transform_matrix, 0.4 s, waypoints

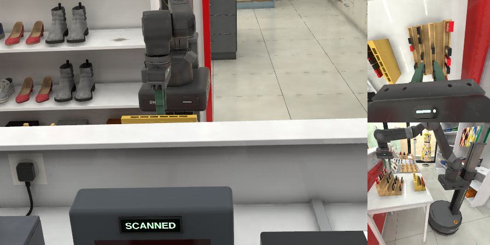R 711 44 223, -1 -1 -100, 100 -2 0, 26. Base. Camera 2020 252 751, -91 -10 -40, -9 99 -5
matrix: 0.016 1.000 -0.005 0.711 1.000 -0.016 -0.006 0.044 -0.006 -0.005 -1.000 0.223; gripper: 0.026
base: 0.000 0.000 0.000

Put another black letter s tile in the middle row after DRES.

matrix: 0.025 1.000 0.001 0.779 1.000 -0.025 0.003 0.057 0.004 0.001 -1.000 0.194
